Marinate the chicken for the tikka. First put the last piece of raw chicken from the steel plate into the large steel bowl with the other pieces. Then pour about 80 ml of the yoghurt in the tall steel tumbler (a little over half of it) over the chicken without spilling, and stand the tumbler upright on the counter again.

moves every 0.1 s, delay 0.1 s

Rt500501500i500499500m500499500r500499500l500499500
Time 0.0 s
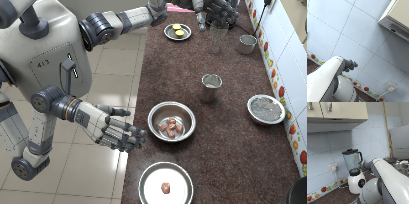C552 R484623329587547515537458417096t515488623i521606624m504606625r487607622l472604602e404670323 L544595397547539421413504450096t515512623i521394624m504394625r487393622l472396602e499631465

R502503499498499502500t500512501i500488501m500488500r500488500l500491505e497497494
R506507498495497504500t500511501i500487501l500492504e494493488
R510511497492495506500t500515501i500487501m500488500r500489500e494492486
R513514496490493509500t500513500i500488500m500488500r500489500l501490504e495491486
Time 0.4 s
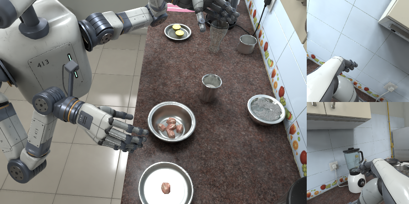C552 R487626328583553515543455422078t515500624i521592626m504594625r488595622l472595607e402668319 L544595397547539421413504450096t515512623i521394624m504394625r487393622l472396602e499631465

R515517495489492510500t500511500i500490500m500488500r500488500
R517519494488492510500t500505500i500498500m500498500r500493500l500494501
R517519494487492511500t501516499i500492500m500496500r500496500l500496500
R516518495487491511500t500505500i500497500m500498500r500498500
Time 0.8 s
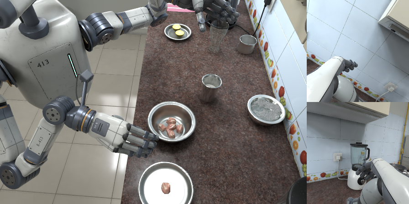C552 R494634325572569513560450437058t515512624i521584626m504586625r488584622l473586610e401663313 L544595397547539421413504450096t515512623i521394624m504394625r487393622l472396602e499631465

R515519495487491510500t501513498i500491499m500494499l500499500
R514519496487491510500t499493500i500502500m500498500
R513519496487491510500i500503500
R513520495487491510500
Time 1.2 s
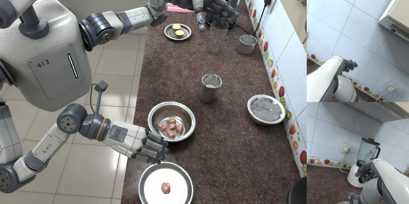C552 R500643323558581507575450457051t515515624i521580626m504582625r488583622l473585609e403658309 L544595397547539421413504450096t515512623i521394624m504394625r487393622l472396602e499631465

R511520495487491510500
R510520496487491509500
R509521497487491509500
R507521497487491509500
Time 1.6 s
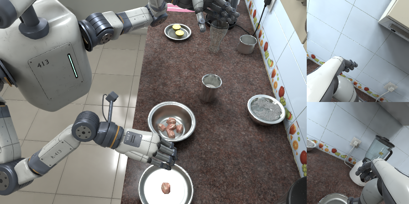C552 R504652321545589497587455478055t515511624i521582625m504582625r488583622l473585609e405653307 L544595397547539421413504450096t515512623i521394624m504394625r487393622l472396602e499631465

R506521497486491510500
R505521497486491509500
R503522497486491509500
R502522497487491509500
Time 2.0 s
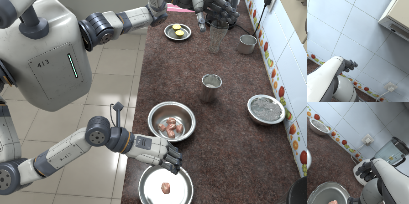C552 R505662319533593483594466499056t515511624i521582625m504582625r488583622l473585609e407650305 L544595397547539421413504450096t515512623i521394624m504394625r487393622l472396602e499631465

R501522497487491509500
R500523497486491509500
R499522498486491508500
R499521498487492508500
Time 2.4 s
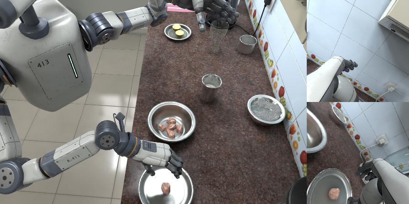C552 R505672317524592468597481517056t515511624i521582625m504582625r488583622l473585609e409648305 L544595397547539421413504450096t515512623i521394624m504394625r487393622l472396602e499631465

R499519498489493507500
R500516498490494505500
R500509499494496503500
hold
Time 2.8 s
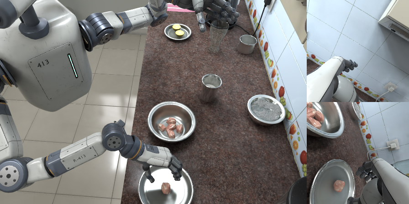C552 R505678316520588457596492528056t515511624i521582625m504582625r488583622l473585609e411647306 L544595397547539421413504450096t515512623i521394624m504394625r487393622l472396602e499631465

hold
R500501499
R502505497
R505511494e501501501
R505518495e501503502
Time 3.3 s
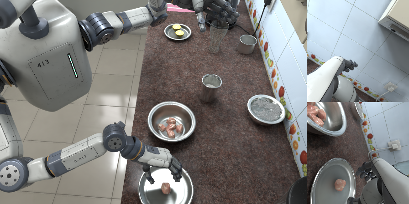C552 R506680315520588457596492528056t515511624i521582625m504582625r488583622l473585609e411647306 L544595397547539421413504450096t515512623i521394624m504394625r487393622l472396602e499631465

R504522496
R503524497
R502522498
R500517499
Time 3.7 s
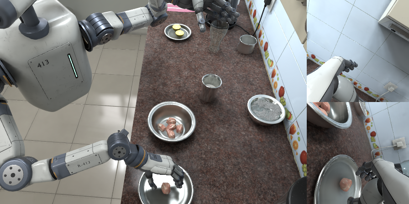C552 R507689314520588457596492528056t515511624i521582625m504582625r488583622l473585609e411651308 L544595397547539421413504450096t515512623i521394624m504394625r487393622l472396602e499631465

R500512500
R500507499
hold
hold
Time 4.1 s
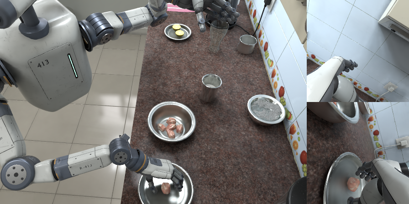C552 R508694313520588457596492528056t515511624i521582625m504582625r488583622l473585609e410652309 L544595397547539421413504450096t515512623i521394624m504394625r487393622l472396602e499631465

hold
Rt500513500i500488500m500488500r500488500l500489500
hold
Rt500512500i500488500m500488500r500488500l500490499
Rt501510500i500487500m500487500r500487500l500490499
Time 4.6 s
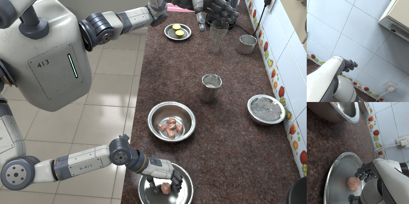C552 R507694313520588457596492528035t515522624i521572626m504572626r488572622l473575610e410652309 L544595397547539421413504450096t515512623i521394624m504394625r487393622l472396602e499631465

Rt500509500i500489500m500489500r500489500l500489500
Rt500509500i500493500m500494500r500494500l500493500
Rt500504500i500496500m500497500r500497500l500495500
Rt500505499i500497499l500497500
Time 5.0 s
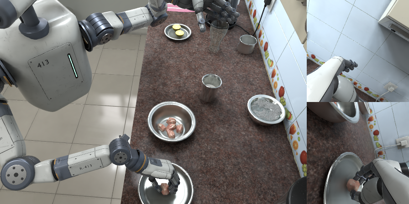C552 R507694313520588457596492528018t515529625i521563626m504562626r488561622l473564609e410652309 L544595397547539421413504450096t515512623i521394624m504394625r487393622l472396602e499631465

Ri500494498m500497499r500492500l500492500
Rt501507498i500493498m500497499l500492500
R500495501m500497499
R500486502
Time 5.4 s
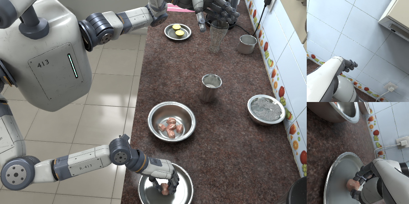C552 R507694313520588457596492528014t515530625i521560626m504560625r487555622l472556609e410652309 L544595397547539421413504450096t515512623i521394624m504394625r487393622l472396602e499631465

R502476507501498499500
R503467515502497498500
R504464525502495498500
R505466534503494498500r500499500
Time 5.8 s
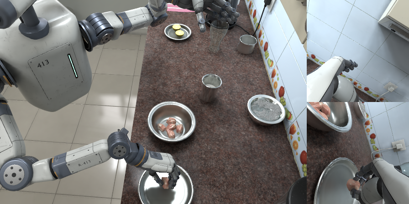C552 R508682318523588459595490531013t515531624i522560626m504559625r488554622l472555609e412648307 L544595397547539421413504450096t515512623i521394624m504394625r487393622l472396602e499631465

R507472540503493497500
R507478544503493497500
R507485547504492497500e516497510
R506491549504492497500
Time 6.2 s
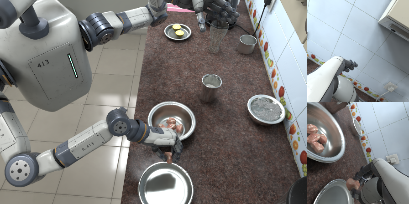C552 R511671336530589466590484540013t515531624i522560626m504559625r488553622l472555609e419646310 L544595397547539421413504450096t515512623i521394624m504394625r487393622l472396602e499631465

R505497550504492497500
R505501550504491497500
R504504547504491496500
R503506542503491496500e510501511
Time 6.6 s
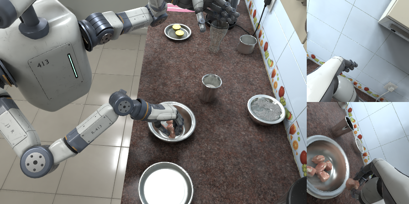C552 R514670358538589476584478550013t515531624i522560626m504559625r488553622l472555609e425649318 L544595397547539421413504450096t515512623i521394624m504394625r487393622l472396602e499631465

R502506534503493498500e510492504
R502505523502495498500e508489500
R501503513502496499500e504492499
R500501505e501496499
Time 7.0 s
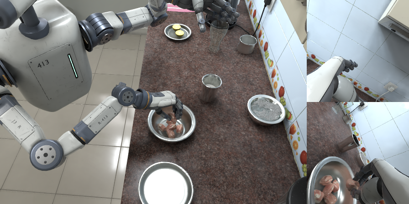C552 R515673372544588483577473557013t515531624i522560626m504559625r488553622l472555609e428646319 L544595397547539421413504450096t515512623i521394624m504394625r487393622l472396602e499631465

hold
hold
R500500500
R500504500e500499499
R499512501e500498498
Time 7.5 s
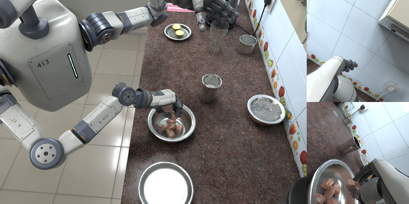C552 R515673372544589484577472558013t515531624i522560626m504559625r488553622l472555609e428645318 L544595397547539421413504450096t515512623i521394624m504394625r487393622l472396602e499631465

R499520500e498502499
R498525500e495509501
R498525500e494513503
R499520500e495511503
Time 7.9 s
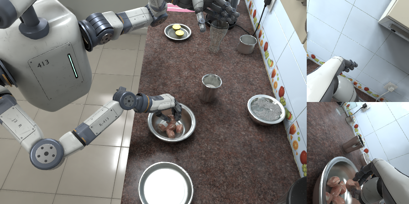C552 R514682373544589484577473558013t515531624i522560626m504559625r488553622l472555609e426648319 L544595397547539421413504450096t515512623i521394624m504394625r487393622l472396602e499631465

R500513501500500499500e497507502
hold
hold
hold
